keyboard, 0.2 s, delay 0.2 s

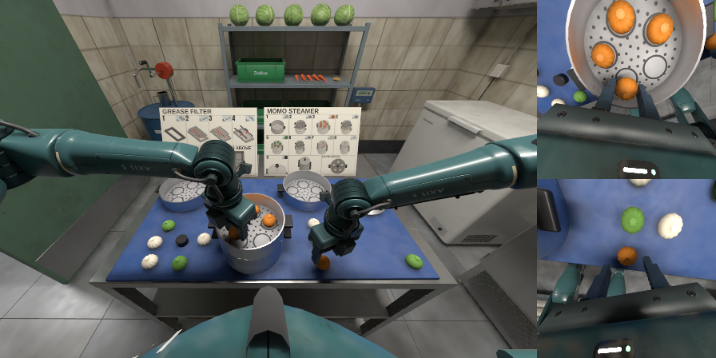R 152 454 234, -1 100 0, 93 1 36, 56. L -78 377 255, 4 100 6, 81 1 -59, 37. Base. Head 0 40. Camera 524, 0 64 77, 100 0 0

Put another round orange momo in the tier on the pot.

L> f2 x4
